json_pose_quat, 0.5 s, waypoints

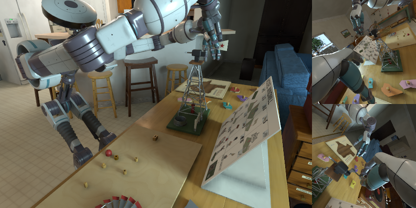R 808 280 374, 34 11 -93, -22 98 4, 0, tips 21 49 153, 34 67 154, 9 67 154. L 686 527 257, 20 -21 -96, -68 67 -29, 119, tips 21 14 152, 30 -130 154, 6 -130 154. Camera 1109 -537 491, -56 71 -44, 79 61 -2
{"right": {"position": [0.808, 0.280, 0.374], "rotation": [0.178, -0.104, 0.978, 0.039], "gripper": 0.000, "thumb": [0.021, 0.049, 0.153], "index": [0.034, 0.067, 0.154], "middle": [0.009, 0.067, 0.154]}, "left": {"position": [0.686, 0.527, 0.257], "rotation": [0.054, -0.382, 0.913, -0.135], "gripper": 0.119, "thumb": [0.021, 0.014, 0.152], "index": [0.030, -0.130, 0.154], "middle": [0.006, -0.130, 0.154]}}

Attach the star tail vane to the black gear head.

{"right": {"position": [0.809, 0.281, 0.368], "rotation": [0.179, -0.105, 0.978, 0.030], "thumb": [0.022, 0.060, 0.149], "index": [0.033, 0.062, 0.153], "middle": [0.008, 0.063, 0.152]}, "left": {"position": [0.685, 0.528, 0.256], "rotation": [0.054, -0.385, 0.912, -0.133]}}
